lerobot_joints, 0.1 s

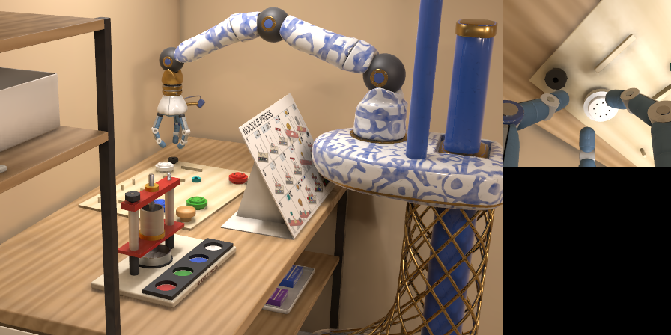R joints 5 65 11 53 -11 63 -96, 680 0 90, -1 0 -100, -18 98 1, 44, tips 0 -30 147, 26 15 147, -26 15 146. Torso joints 593. Base. Camera -249 1962 725, 31 -90 -31, -94 -33 3
{"j1.pos": 4.9, "j2.pos": 65.4, "j3.pos": 10.9, "j4.pos": 53.3, "j5.pos": -11.0, "j6.pos": 62.6, "j7.pos": -95.7, "grip.pos": 31, "thumb_x.pos": 0.0, "thumb_y.pos": -29.6, "thumb_z.pos": 146.5, "index_x.pos": 26.1, "index_y.pos": 15.0, "index_z.pos": 146.5, "middle_x.pos": -26.0, "middle_y.pos": 15.2, "middle_z.pos": 146.5, "t1.pos": 593.4, "forward.pos": 0.0, "left.pos": 0.0, "turn_left.pos": 0.0}

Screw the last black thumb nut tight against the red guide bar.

{"j1.pos": 7.1, "j2.pos": 71.9, "j3.pos": 12.3, "j4.pos": 44.4, "j5.pos": -13.0, "j6.pos": 64.8, "j7.pos": -106.4, "grip.pos": 31, "thumb_x.pos": 0.0, "thumb_y.pos": -28.8, "thumb_z.pos": 146.5, "index_x.pos": 25.4, "index_y.pos": 14.4, "index_z.pos": 146.4, "middle_x.pos": -25.6, "middle_y.pos": 14.8, "middle_z.pos": 146.4, "t1.pos": 593.5, "forward.pos": 0.0, "left.pos": 0.1, "turn_left.pos": 0.0}
